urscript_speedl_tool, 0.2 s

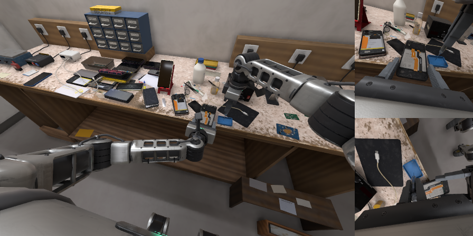R 227 418 429, 0 100 0, -52 0 -86, 11. L 124 469 391, 33 37 87, 93 1 -36, 74. Camera 508, 0 75 66, 100 0 0

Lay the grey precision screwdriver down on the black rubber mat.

speedl(in_tool([-0.003, 0.000, -0.056, 0.00, 0.00, 0.00]), a=5) # right
rq_move(255) # right
speedl(in_tool([0.000, 0.000, 0.000, 0.00, 0.00, 0.00]), a=5) # left
rq_move(106) # left
